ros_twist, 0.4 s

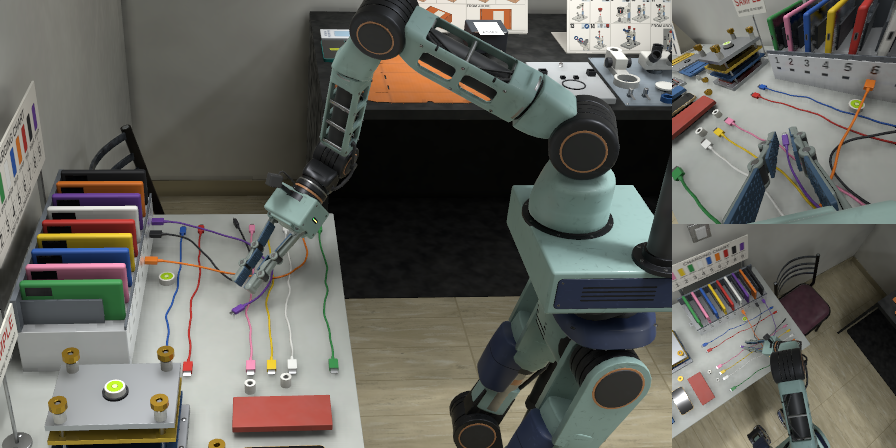R 562 -99 59, 58 53 -62, 68 -74 0, 21. Base. Camera 532 1285 1041, -8 -84 -53, -100 7 4

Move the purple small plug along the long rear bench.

twist: {linear: {x: 0.041, y: 0.044, z: -0.069}, angular: {x: 0.00, y: 0.00, z: -0.04}}
gripper: {position: 0.021}
cmd_vel: {linear: {x: 0.000, y: 0.000}, angular: {z: 0.000}}
